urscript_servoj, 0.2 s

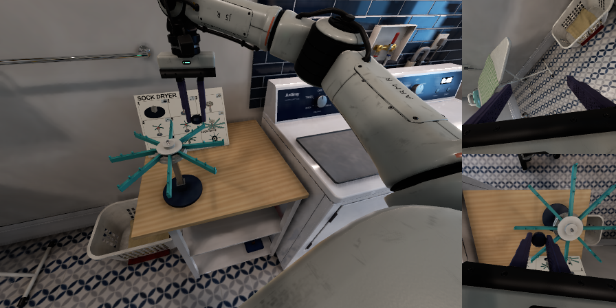R joints 108 23 -92 59 -78 103 -118, 573 -185 234, 0 0 -100, 43 90 0, 32. L joints -17 54 60 129 -118 97 -50, 382 538 209, 68 20 -71, -51 -56 -65, 128. Torso joints 403. Base. Camera 141 -44 483, 64 -39 -67, -52 -85 0
servoj([1.8884, 0.4047, -1.6102, 1.0283, -1.3566, 1.7943, -2.0524]) # right
rq_move(192) # right
servoj([-0.2996, 0.9385, 1.0470, 2.2571, -2.0645, 1.6997, -0.8660]) # left
rq_move(0) # left
set_torso([0.403])
set_base([0.000, 0.000, 0.0000])

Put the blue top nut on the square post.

servoj([1.8601, 0.3079, -1.5980, 0.9572, -1.3818, 1.7760, -2.3102]) # right
rq_move(211) # right
servoj([-0.2996, 0.9377, 1.0475, 2.2563, -2.0636, 1.6993, -0.8673]) # left
set_base([0.000, 0.000, 0.0002])
